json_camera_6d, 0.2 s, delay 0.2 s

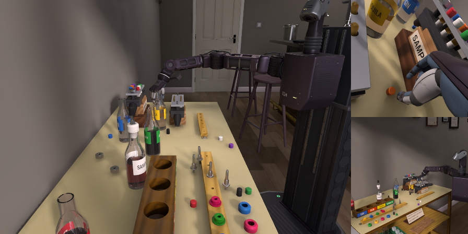R -90 -75 1271, 1 93 36, -70 26 -66, 17, tips 12 19 105, 13 60 105, 5 36 62, -8 34 55, -18 33 50. Base. Camera 1245, -1 -94 -35
{"arm": {"position": [-0.090, -0.075, 1.271], "rotation": [0.713, 0.247, -0.657, -0.702, 0.260, -0.663], "gripper": 0.017, "thumb": [0.012, 0.019, 0.105], "index": [0.013, 0.060, 0.105], "middle": [0.005, 0.036, 0.062], "ring": [-0.008, 0.034, 0.055], "little": [-0.018, 0.033, 0.050]}, "base": [0.000, 0.000, 0.000]}

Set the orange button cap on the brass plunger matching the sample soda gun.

{"arm": {"position": [-0.090, -0.039, 1.284], "rotation": [0.753, 0.218, -0.621, -0.658, 0.270, -0.703], "gripper": 0.017, "thumb": [0.012, 0.019, 0.105], "index": [0.012, 0.060, 0.106], "middle": [0.005, 0.037, 0.061], "ring": [-0.008, 0.034, 0.055], "little": [-0.017, 0.033, 0.050]}, "base": [0.000, 0.000, 0.000]}
